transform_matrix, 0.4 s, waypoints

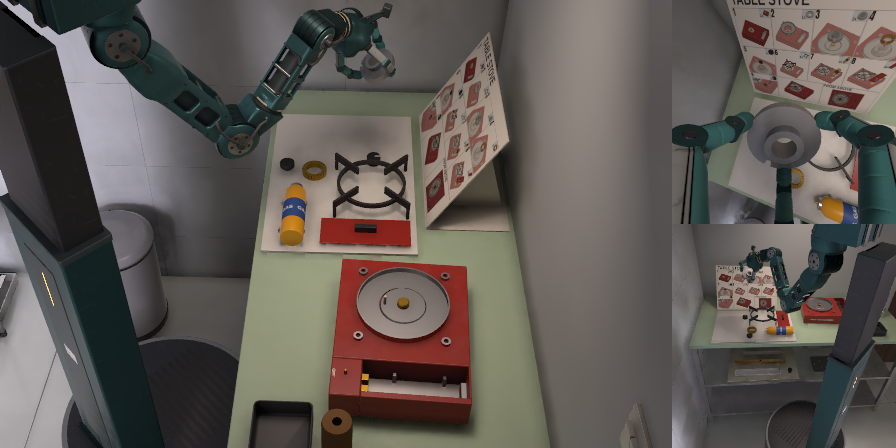R 617 -115 320, 56 -12 -82, -76 -48 -44, 73, tips 0 -45 152, 39 23 152, -39 22 152. Base. Camera -515 -1210 1370, 49 52 -70, 74 -68 1
matrix: 0.344 -0.757 0.556 0.617 -0.867 -0.483 -0.122 -0.115 0.361 -0.440 -0.822 0.320; gripper: 0.073; thumb: 0.000 -0.045 0.152; index: 0.039 0.023 0.152; middle: -0.039 0.022 0.152
base: 0.000 0.000 0.000

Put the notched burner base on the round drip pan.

matrix: 0.344 -0.756 0.556 0.616 -0.867 -0.483 -0.121 -0.116 0.361 -0.441 -0.822 0.321; gripper: 0.059; thumb: 0.000 -0.030 0.149; index: 0.017 0.012 0.147; middle: -0.018 0.013 0.147
base: 0.000 0.000 -0.197
